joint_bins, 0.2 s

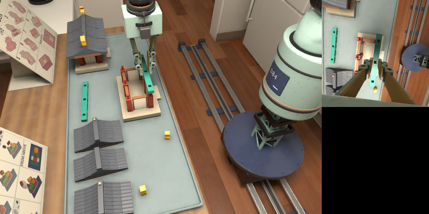R joints 5 35 115 0 30 85, 714 -58 160, 0 0 -100, -100 1 0, 21. Torso joints 151. Camera 820 652 771, -15 -63 -76, -97 23 0

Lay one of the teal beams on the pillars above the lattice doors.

128 129 129 128 127 128 19 128
